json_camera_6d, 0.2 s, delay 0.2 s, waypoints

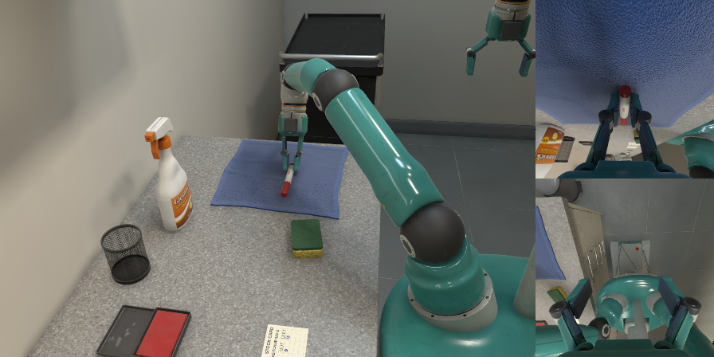R 497 -228 1023, 5 82 57, 98 8 -20, 96. L 63 -37 1267, -4 98 18, 98 8 -20, 15. Camera 728, -5 -82 -57
{"right": {"position": [0.497, -0.228, 1.023], "rotation": [0.207, -0.570, 0.795, 0.977, 0.075, -0.201], "gripper": 0.096}, "left": {"position": [0.063, -0.037, 1.267], "rotation": [0.213, -0.169, 0.962, 0.976, 0.077, -0.202], "gripper": 0.015}}

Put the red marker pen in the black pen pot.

{"right": {"position": [0.497, -0.227, 1.022], "rotation": [0.207, -0.570, 0.795, 0.977, 0.075, -0.201], "gripper": 0.096}, "left": {"position": [0.062, -0.052, 1.256], "rotation": [0.213, -0.172, 0.962, 0.976, 0.077, -0.202], "gripper": 0.001}}
